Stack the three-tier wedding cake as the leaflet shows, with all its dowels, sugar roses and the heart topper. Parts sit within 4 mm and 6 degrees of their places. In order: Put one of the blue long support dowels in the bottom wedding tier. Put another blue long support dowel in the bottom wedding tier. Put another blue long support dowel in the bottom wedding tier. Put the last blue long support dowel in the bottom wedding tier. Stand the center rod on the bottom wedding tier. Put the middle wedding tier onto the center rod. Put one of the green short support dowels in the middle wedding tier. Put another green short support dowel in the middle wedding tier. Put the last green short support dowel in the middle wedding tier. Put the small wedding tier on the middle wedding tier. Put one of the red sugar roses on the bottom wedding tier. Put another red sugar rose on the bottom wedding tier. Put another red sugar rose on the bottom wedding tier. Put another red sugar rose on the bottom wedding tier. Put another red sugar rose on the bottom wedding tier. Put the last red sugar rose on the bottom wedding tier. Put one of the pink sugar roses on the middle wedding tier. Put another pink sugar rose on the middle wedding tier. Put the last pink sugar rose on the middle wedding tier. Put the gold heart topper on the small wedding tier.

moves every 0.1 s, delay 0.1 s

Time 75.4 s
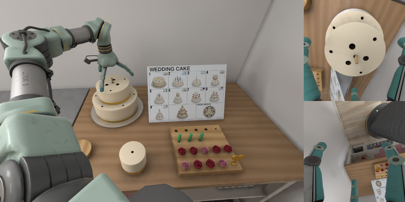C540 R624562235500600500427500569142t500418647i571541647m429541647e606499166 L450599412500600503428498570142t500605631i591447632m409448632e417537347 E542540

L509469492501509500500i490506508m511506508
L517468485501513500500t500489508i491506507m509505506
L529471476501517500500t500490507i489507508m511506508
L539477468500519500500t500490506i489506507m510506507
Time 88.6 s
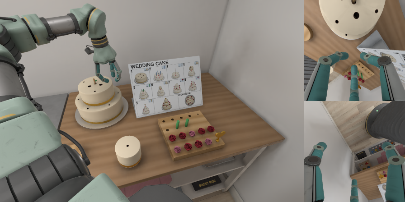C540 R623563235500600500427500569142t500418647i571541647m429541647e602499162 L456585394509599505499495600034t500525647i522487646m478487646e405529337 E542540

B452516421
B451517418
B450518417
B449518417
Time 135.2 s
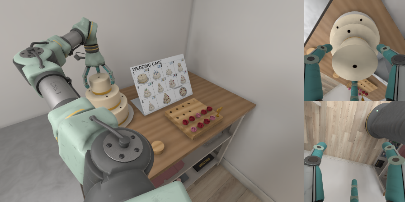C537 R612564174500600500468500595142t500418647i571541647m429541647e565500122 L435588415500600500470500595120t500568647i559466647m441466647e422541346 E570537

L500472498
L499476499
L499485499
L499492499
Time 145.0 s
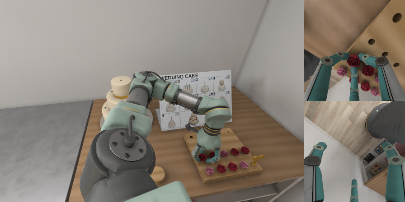C537 R611564174500600500468500595142t500418647i571541647m429541647e564500122 L554641336498599490521510597027t500520647i519489647m481489646e492572371 E570537

L499481499
L499468499500499500500t500491496
L498459500500498500500
L491452503500497500500
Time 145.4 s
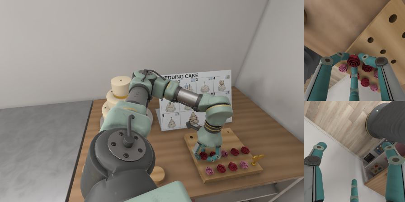C537 R611564174500600500468500595142t500418647i571541647m429541647e563500122 L554634336498599490520510597026t500519647i519489647m481489646e491569372 E570537

L481448506500495500500
L470446511500493500500i491507495m508506496
L460448515500492500500t500491496m509506495
L454451518500491500500t500490496i490508495m510507495
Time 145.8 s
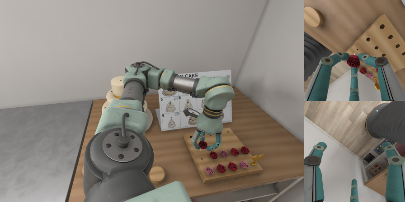C537 R611564174500600500468500595142t500418647i571541647m429541647e563500122 L549619338498599490515510598026t500519647i519489646m481489646e485563373 E570537

L450455520500491500500
L449458522500491500500m509506496
L448461523500492500500
L447462524499492501500
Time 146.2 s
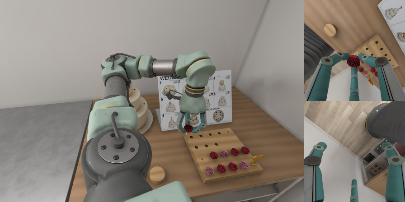C537 R611564174500600500468500595142t500418647i571541647m429541647e564500122 L531601347501600490503510599026t500519647i519489646m481489646e461555370 E570537

L446464526499492501500
L446466527500491501500e452496480
L445468528500491500500
L445469528500491500500
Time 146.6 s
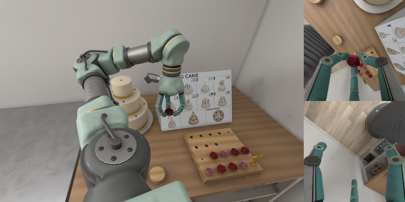C537 R611564174500600500468500595142t500418647i571541647m429541647e564500122 L512588356501599489493511599026t500519647i519489646m481489646e443552363 E570537

L445470530500492501500
L445472531501492501500e462472470
L445474532501492501500e466469469
L445476534501492500500e471470470
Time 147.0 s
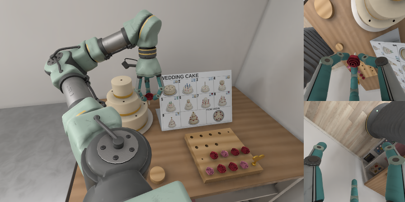C537 R612564174500600500468500595142t500418647i571541647m429541647e564500122 L496580366502599489483511598026t500519647i519489646m481489646e432547355 E570537

L445478535500492500500e478472473
L445480537500491500500e484474477
L445484538501491501500e490476482
L445488540501491501500e496480489
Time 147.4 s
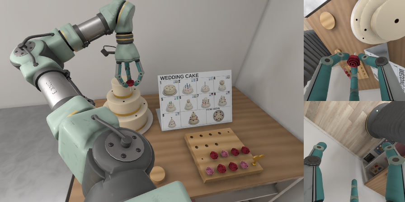C537 R612564174500600500468500595142t500418647i571541647m429541647e564500122 L474571381504599489472512595026t500519647i519489646m481489646e421535344 E570537

L446493542501492501500
L447499544501492500500
L449505545501492500500
L452513546501491501500
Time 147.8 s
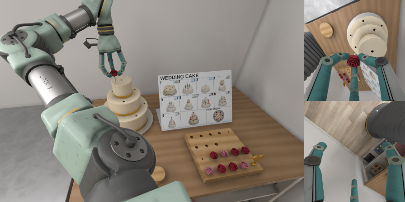C537 R612564174500600500468500595142t500418647i571541647m429541647e565500122 L458569395504599490464511592026t500519647i519489646m481489646e422530343 E570537

L457522546501491501500
L465532545500491501500
L474542543500492500500
L484551539500492501500i490509495m509507496
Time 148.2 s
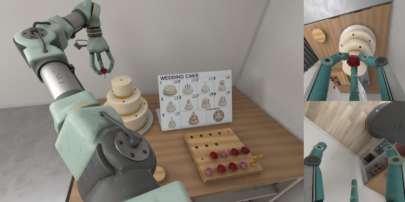C537 R612564174500600500468500595142t500418647i571541647m429541647e565500122 L442578414506599490453511587026t500519647i519489646m481489646e432533352 E570537

L494558533501492501500
L504561526501491501500
L513561520501492500500e520541518
L517553514501493500500
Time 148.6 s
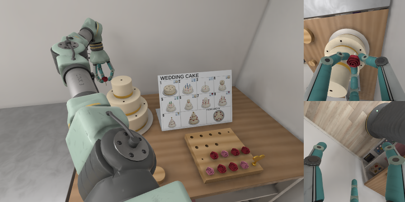C537 R612564174500600500468500595142t500418647i571541647m429541647e564500122 L439596424506599491445511583026t500519647i519489646m482489646e440543359 E570537

L518542509501495500500
L513527504
L508513501500498501500
L503503499
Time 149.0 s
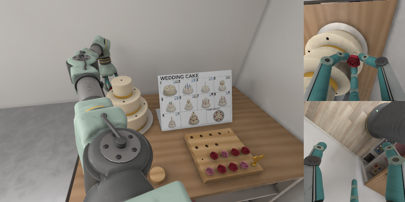C538 R612564174500600500468500595142t500418647i571541647m429541647e564500122 L445613428507599492439511579026t500519647i519489646m482489646e444554363 E570537

hold
hold
hold
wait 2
L499498497
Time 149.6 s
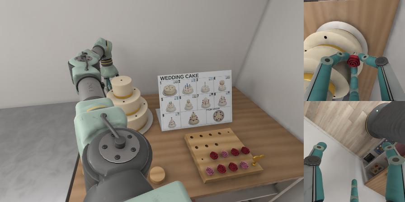C537 R612564174500600500468500595142t500418647i571541647m429541647e564500122 L446614428506599491438511578026t500519647i519489646m482489646e444554363 E570537

Lm508507496
hold
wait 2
L502499499
L504499500
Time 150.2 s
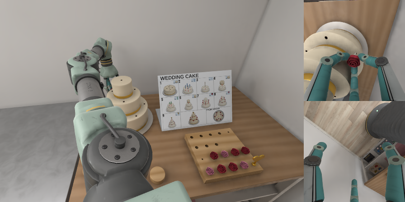C537 R612564174500600500468500595142t500418647i571541647m429541647e564500122 L446614428506599491438511578026t500519647i519489646m481489646e444554363 E570537

hold
hold
hold
hold
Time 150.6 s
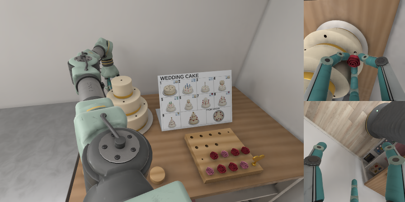C537 R612564174500600500468500595142t500418647i571541647m429541647e564500122 L447614428506599491439511578026t500519647i519489646m481489646e444554363 E570537

L501499498
L503500498
L503502498
L502504498501500499500
L501507498
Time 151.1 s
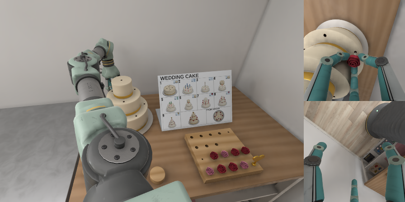C537 R612564174500600500468500595142t500418647i571541647m429541647e564500122 L448615428506599491439511578026t500519647i519489646m481489646e444554363 E570537

L500510498
L500514499500500500500
L499516499
L500512499
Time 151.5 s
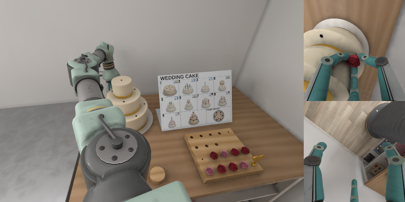C537 R612564174500600500468500595142t500418647i571541647m429541647e564500122 L448619428507599492438511578026t500519647i519489646m481489646e443555363 E570537

L499505499
hold
hold
Lm507507497
Lt500492497i492506497m505505498
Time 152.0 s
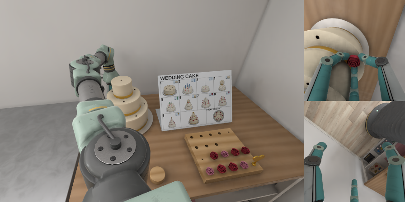C537 R612564174500600500468500595142t500418647i571541647m429541647e564500122 L448622428507599492439511578026t500519647i519489646m481489646e444556363 E570537

Lt500497499i497502499m502502499
L500497499t500501500i501500500m500499500
Lt500502500i502499500m499499500
L500496499t500503500i503499500m498498500
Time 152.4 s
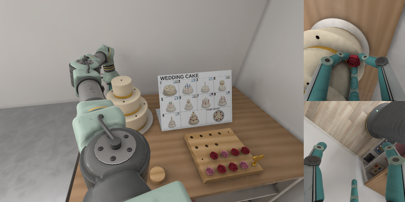C537 R612564174500600500468500595142t500418647i571541647m429541647e564500122 L448622428507599492439511578029t500521647i520488647m480488646e444556363 E570537

L499488499t500504500i504498500m496498500
L496479499t500511500i509495500m491495500
L489471497500501500500t500510499i506496500m493496500
L480467494500503500500
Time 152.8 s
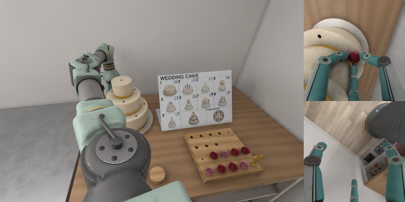C537 R612564174500600500468500595142t500418647i571541647m429541647e564500122 L448618428507599492439511578039t500526647i525486647m476486647e444555363 E570537

L473459489500505500500
L469451484500506500500e484478488
L473444478500507500500e477474482
L482441473500508500500e474469478
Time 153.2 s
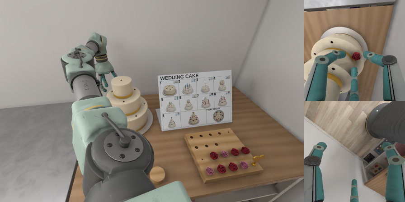C537 R612564174500600500468500595142t500418647i571541647m429541647e564500122 L439605426506599491442510581050t500533646i528484647m472483647e440549360 E570537

L496442467500508500500
L509446463500507500500
L524455460500507499500
L535463458500508499500
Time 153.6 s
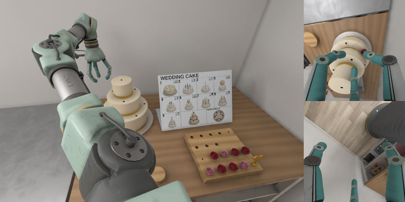C537 R612564174500600500468500595142t500418647i571541647m429541647e565500122 L436585416505600491450510586050t500533646i528484647m472483647e430537352 E570537

L544474458499508500500
L550483459499508500500e487499486
L554493460499507499500
L556499462500507499500
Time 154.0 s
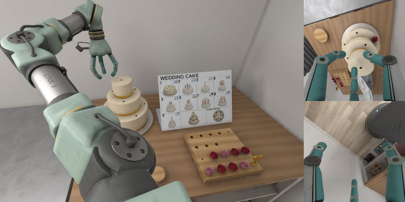C537 R612564174500600500468500595142t500418647i571541647m429541647e565500122 L450575402504600491458510590050t500533646i528484647m472483647e422532344 E570537

L557505463500508499500
L558509465499508499500
L558512466499508499500e513521519
L558514467499508499500e518523523
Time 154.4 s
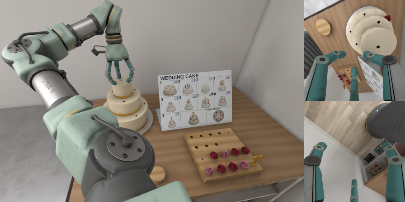C537 R612564174500600500468500595142t500418647i571541647m429541647e565500122 L470576388503600491467510594050t500533646i528484647m472483647e421537345 E570537

L557517468500508499500e523525526
L556518469500508500500e526525527
L556520470500508500500
L556520470500508500500
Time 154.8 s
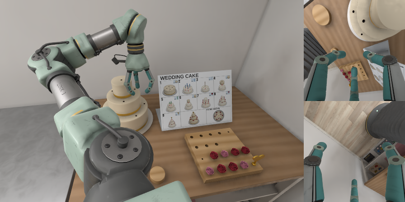C537 R612564174500600500468500595142t500418647i571541647m429541647e564500122 L492583376502600490478510597050t500533646i528484647m472483647e431547355 E570537

L556522470499508499500
L556522470499508499500
L556523471500508499500
L556523471500509499500
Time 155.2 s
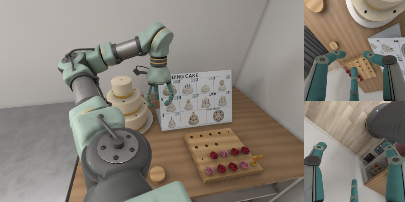C537 R612564174500600500468500595142t500418647i571541647m429541647e564500122 L510590366501599490486510598050t500533646i528484647m472483647e442551362 E570537

L556524471500509499500
L556524471500508500500
L555525472500508500500
L555526473500508500500
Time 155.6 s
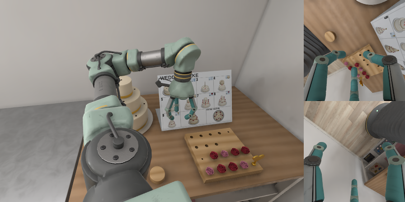C537 R611564174500600500468500595142t500418647i571541647m429541647e564500122 L532600355500599490498510599050t500533646i528484647m472483647e466556371 E570537

L555527473500509499500
L554528473500509499500
L552531473500508499500e560518500
L549534475500508499500e558518496
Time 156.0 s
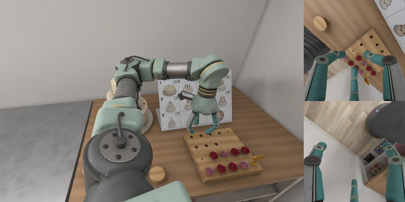C537 R611564174500600500468500595142t500418647i571541647m429541647e564500122 L551610345499599490508510599050t500533646i528484647m472483647e488562372 E570537

L541539479500508499500
L531543484500508499500
L518540491500506499500
L508533496500504499500
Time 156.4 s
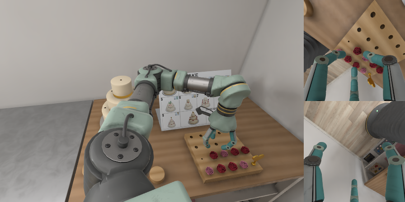C537 R611564174500600500468500595142t500418647i571541647m429541647e563500122 L564623338498599490517511598050t500533646i528484647m472483647e499567371 E570537

L502520499
hold
hold
hold
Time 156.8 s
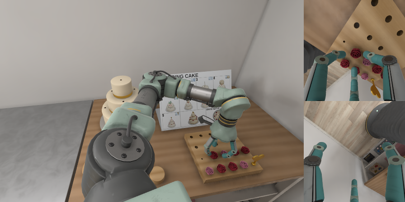C537 R611564174500600500468500595142t500418647i571541647m429541647e563500122 L566632337498599490520511597050t500533646i528484647m472483647e502572370 E570537

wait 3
L499498500
hold
hold
L499507501t500496500i495503500m504503500
L499515501
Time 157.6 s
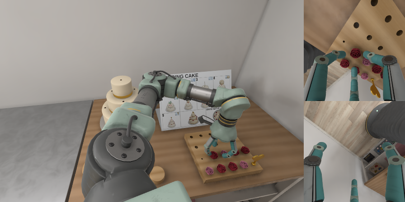C537 R611564174500600500468500595142t500418647i571541647m429541647e563500122 L566632338498599490520510597048t500533646i528484647m472484647e502572370 E570537

L499522501t500496500i495503500m504503500
L499522500t500496500i495503500m504502500
L499515499t500496500i495503500m504502500
Lt500496500i495503500m504502500
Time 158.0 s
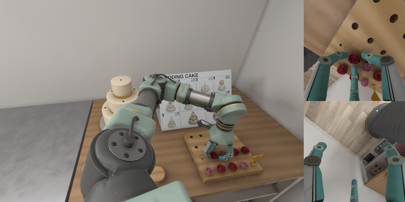C537 R611564174500600500468500595142t500418647i571541647m429541647e563500122 L566639338498599490520511597037t500528646i522487647m477487647e502574369 E570537

Lt500496500i495503500m504502500
Lt500496500i495503500m504502500
Lt500496500i499500499m504502500
L499497500t500499499i497502498m502501499
